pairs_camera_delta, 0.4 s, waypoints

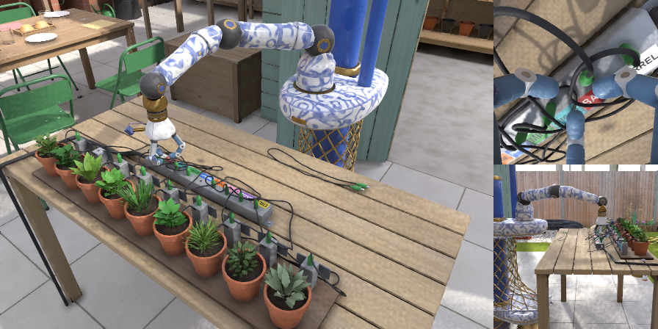R -265 -18 1185, 0 82 58, 33 -54 77, 33, tips 0 -25 132, 22 13 133, -20 12 132. Base. Camera 736, -1 -81 -58

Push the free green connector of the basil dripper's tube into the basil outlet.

position x=+5 y=-10 z=+14 grip=-1 thumb thumb_x=+0 thumb_y=+1 thumb_z=+0 index index_x=-1 index_y=-1 index_z=+0 middle middle_x=+0 middle_y=+0 middle_z=+1 | base forward=+0 left=+0 turn_left=+0.0
